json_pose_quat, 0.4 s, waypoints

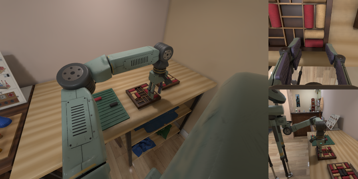R 459 -468 57, 0 0 -100, -25 -97 0, 54. Base. Camera 217 -59 474, 55 -53 -65, -70 -72 0
{"arm": {"position": [0.459, -0.468, 0.057], "rotation": [0.001, -0.992, 0.126, 0.000], "gripper": 0.054}, "base": [0.000, 0.000, 0.000]}

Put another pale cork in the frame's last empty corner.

{"arm": {"position": [0.491, -0.319, 0.078], "rotation": [0.001, -0.992, 0.126, 0.001]}}
